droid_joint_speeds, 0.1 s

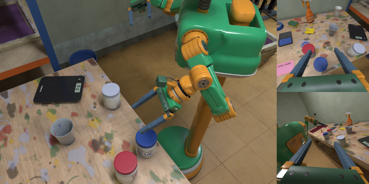R joints 33 45 -10 101 -46 90 -31, 303 -79 272, -20 97 -14, 89 12 -44, 80. L joints -42 37 103 139 -93 100 15, 224 417 220, 70 23 -68, 41 -91 11, 80. Torso joints 846. Camera 160 806 791, 11 -65 -75, -99 -17 0

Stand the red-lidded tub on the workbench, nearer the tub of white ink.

[0.00, 0.00, 0.00, 0.00, 0.00, 0.00, 0.00, 0.00, -0.06, -0.26, -0.76, -0.12, -1.13, -0.36, 0.04, 0.00, 0.000]
